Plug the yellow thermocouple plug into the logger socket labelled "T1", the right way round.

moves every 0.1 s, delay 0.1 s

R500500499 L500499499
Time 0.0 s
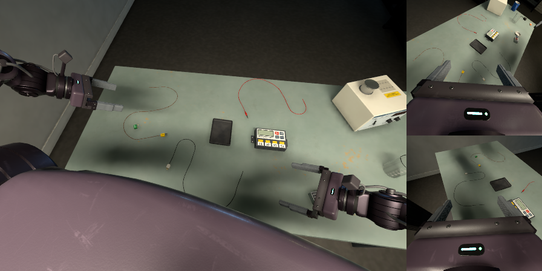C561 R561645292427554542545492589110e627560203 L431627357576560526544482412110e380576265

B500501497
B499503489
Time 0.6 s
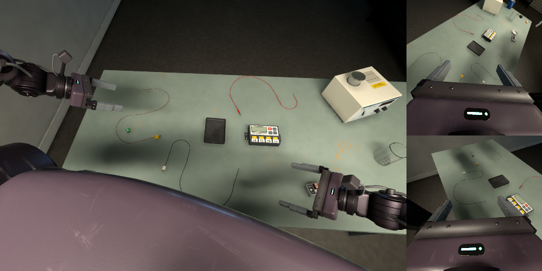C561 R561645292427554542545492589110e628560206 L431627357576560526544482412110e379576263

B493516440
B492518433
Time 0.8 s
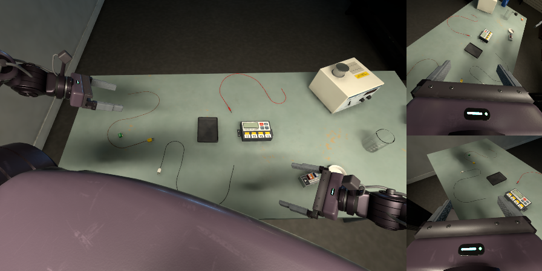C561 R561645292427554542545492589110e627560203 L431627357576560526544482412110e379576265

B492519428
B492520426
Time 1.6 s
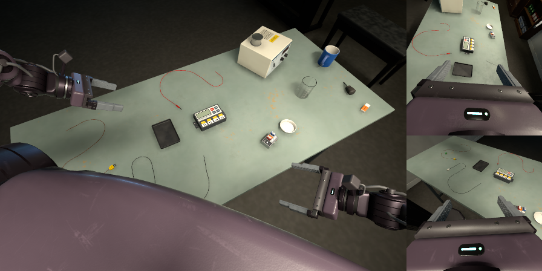C561 R561645292427554542545492589110e629560206 L431627358576560525544482412110e380575263

B494513449
B495511458
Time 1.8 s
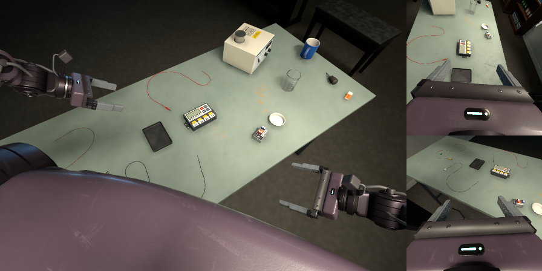C561 R561645292427554542545492589110e628561203 L431627358576560525544482412110e380575265

B496508468
B498505479
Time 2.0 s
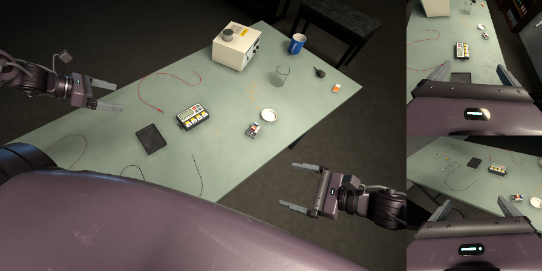C561 R561645292427554542545492589110e628561204 L431627358576560525544482412110e380575264

B499503490
hold
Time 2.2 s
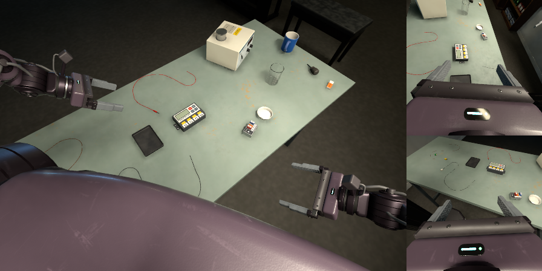C561 R561646292427554542545492589110e628560203 L431627358576560525544482412110e380575265

hold
hold
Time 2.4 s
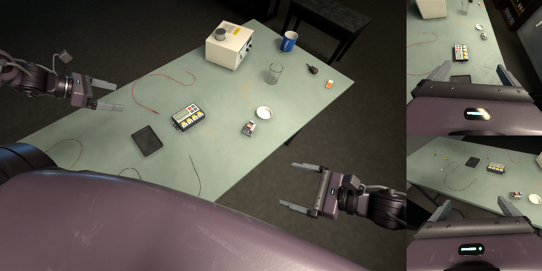C561 R561645292427554542545492589110e628560203 L431627357576560525544482412110e380575265

hold
L498502496
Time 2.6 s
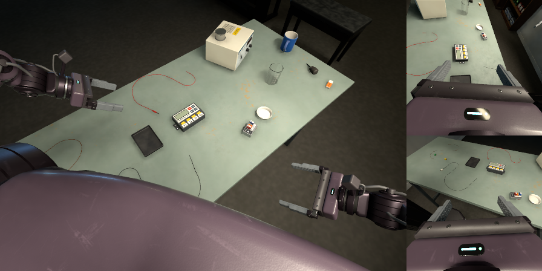C561 R561645292427554542545492589110e627560203 L431627357576560526544482412110e380575265

L496506494500499501492
L493511490499498502500
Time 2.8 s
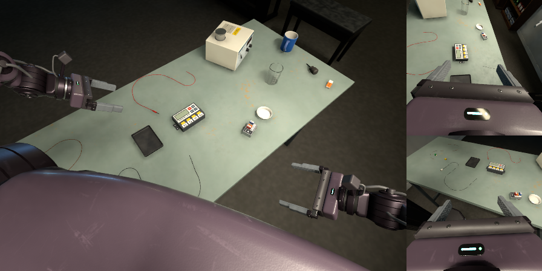C561 R561645292427554542545492589110e627560203 L430629356575560526545482412110e380576264

L489516485499497503483
L484523480499496504500
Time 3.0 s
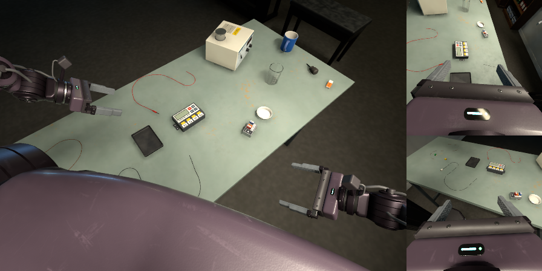C561 R561645292427554542545492589110e627560203 L428633354574562527547482413110e380577260

L481528476498495505472
L479531474498495506500
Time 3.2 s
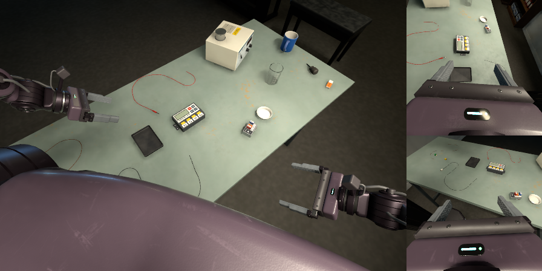C561 R561645292427554542545492589110e628560203 L424639349570565529551483416083e380578255

L478533472499495506490
L477534471499494506500
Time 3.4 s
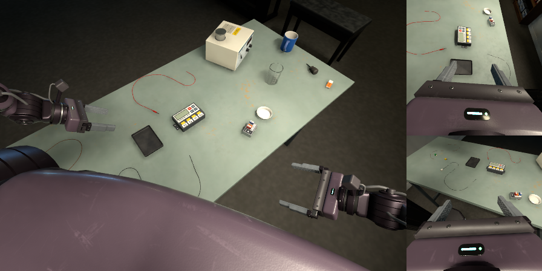C561 R561645292427554542545492589110e628560203 L419647343566568531555484418073e381579250

L477534472498494505490
L477533472498495505500
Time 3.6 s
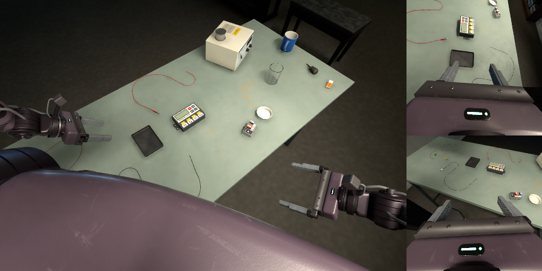C561 R561645292427554542545492589110e628561204 L413654337562571533559485421063e382580244

L477533471499494506489
L477534471499494506500
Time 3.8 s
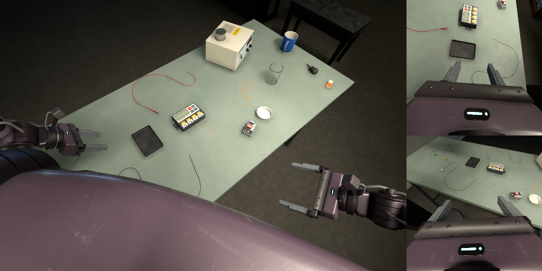C561 R561646292427554542545492589110e628561203 L407664329556575535564488424052e384580239

L477534471498494505491
L477534472498494505500
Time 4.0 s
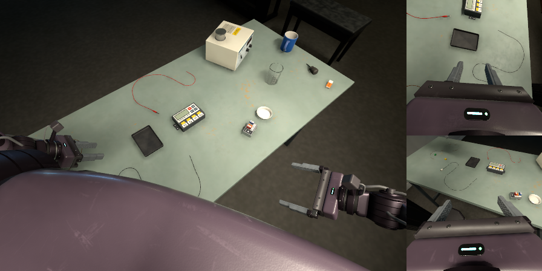C561 R561645292427554542545492589110e628561204 L403670324553577536567489427043e385580236

L477535473499493506495
L477536474499493507500e510509486
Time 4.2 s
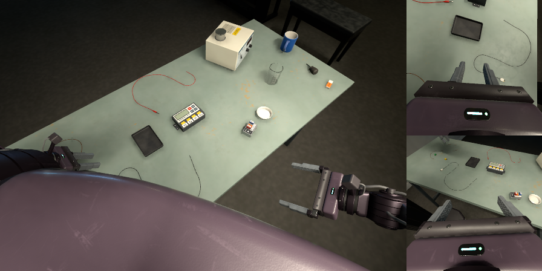C561 R561645292427554542545492589110e628561204 L397680317546580538572492431038e387581233

L478536474499493507500e511511488
L481534477499493506500
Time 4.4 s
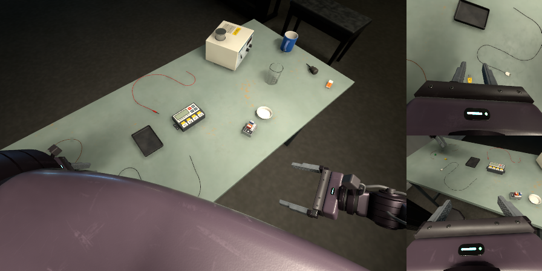C561 R561645292427554542545492589110e628561204 L393686313541582540575494434038e389584231

L484532481499493506500
L487527486499494505500
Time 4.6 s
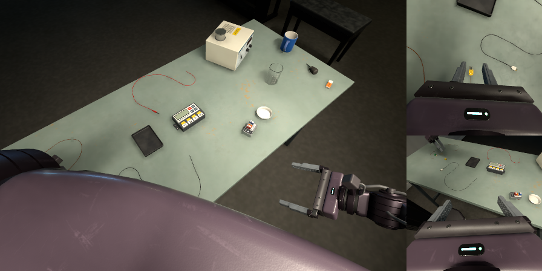C561 R561645293427554542545492589110e628561204 L389695308534584541579497439038e391586230

L491521489499495504497
L494514493500497503497
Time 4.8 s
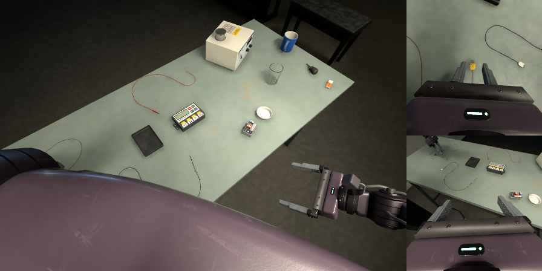C561 R561645293427554542545492589110e628561204 L387698306531585542581499441038e392588229

L497508496500499502497
L499504497500499501497
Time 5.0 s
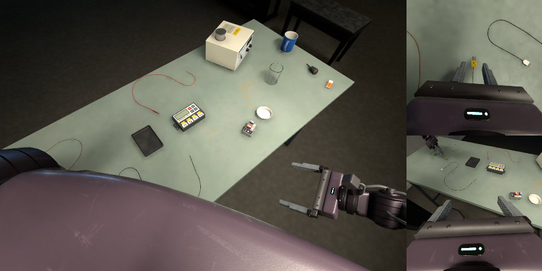C561 R561645293427554542545492589110e628561204 L386701306530586542582500442035e393589229

hold
hold
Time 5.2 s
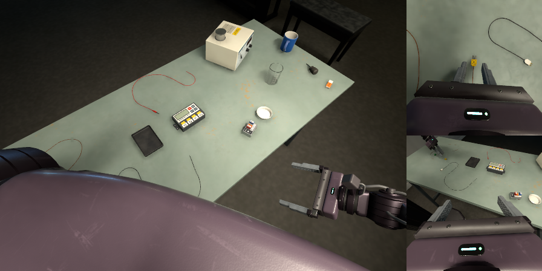C561 R561645293427554542545492589110e628561204 L386701305529586542582500443035e393589229

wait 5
L499499498
hold
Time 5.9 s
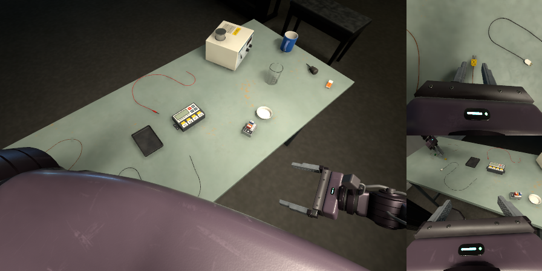C561 R561645293427554542545492589110e628561204 L386701306529586542582500443035e393589229

L500499499
hold
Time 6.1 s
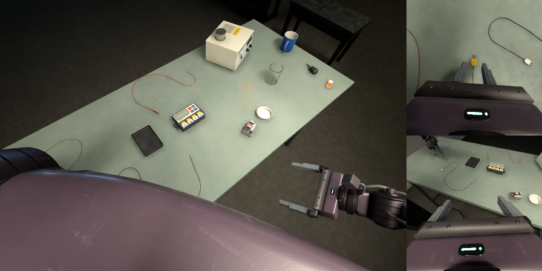C561 R561645293427554542545492589110e628561204 L386701305529586542582500443035e393589229

hold
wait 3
L501503500
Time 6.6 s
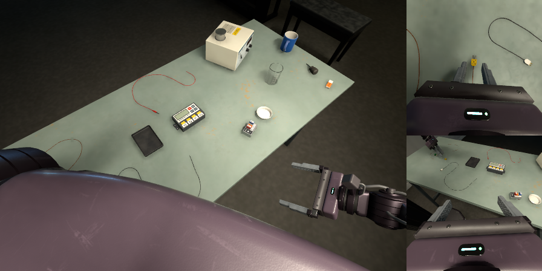C561 R561645293427554542545492589110e628561204 L386701305529586542582500443035e393589229

L501508501500501499500
L502512503e496502513
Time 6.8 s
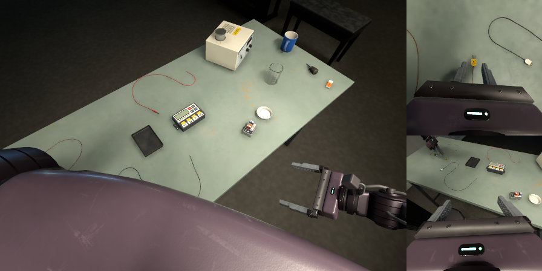C561 R561645293427554542545492589110e627561204 L386702306530586542582500442035e393590231

L503514504e494501514
L502513503e496502512
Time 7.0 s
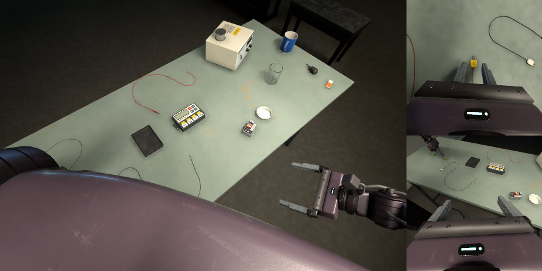C561 R561646293427554542545492589110e628561204 L387706307530586542581500442035e392590234

L502510502e498503509
L501507500e499501507
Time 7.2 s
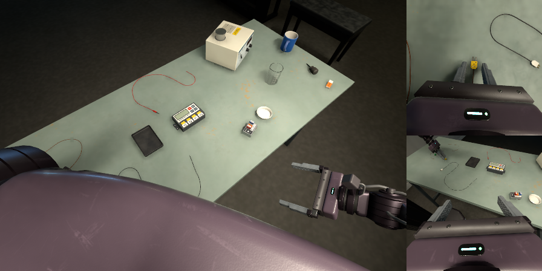C561 R561645292427554542545492589110e628561204 L388708307530586542581500442035e391591236

L501504500e499500505
hold
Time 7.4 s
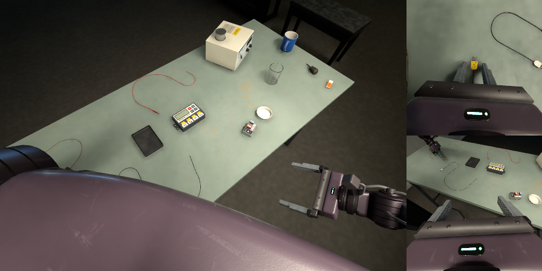C561 R561646292427554542545492589110e628561204 L388710308530586542581500442035e391591237

L500500499
L500500499500500500465
hold
L500499499
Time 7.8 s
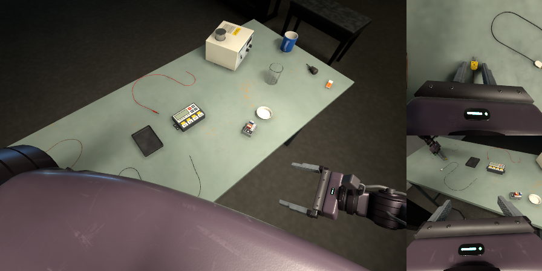C561 R561646292427554542545492589110e628561204 L388710308530586542581500442035e391591238

hold
hold
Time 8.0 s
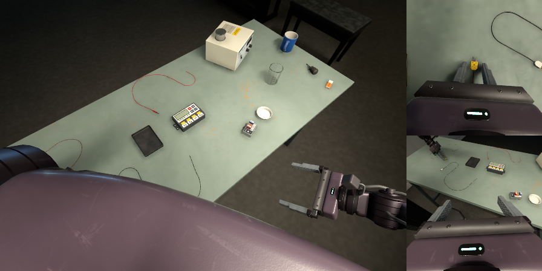C561 R561646292427554542545492589110e628561204 L388710308530586542581500442018e391591237

hold
hold
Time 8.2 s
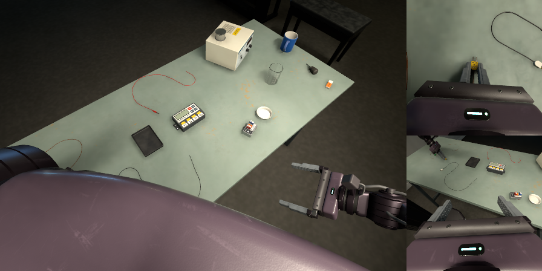C561 R561646292427554542545492589110e628561204 L388710308530586542581500442015e391591237

hold
L499497497
L497493496499500499500e494491500
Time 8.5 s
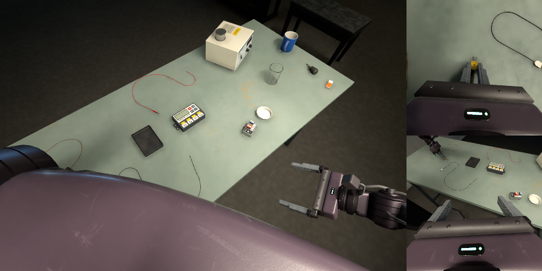C561 R561646292427554542545492589110e628561204 L388709308530586542581500442015e391591237

L496489494497500496500e489485505
L494485492495500494500e488484508
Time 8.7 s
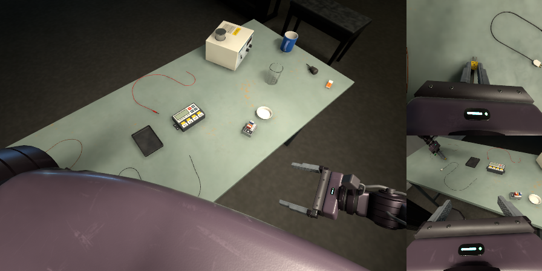C561 R561646292427554542545492589110e627561204 L387707307531586541581498442015e388587238

L491480489492499490500
L489477487489499487500
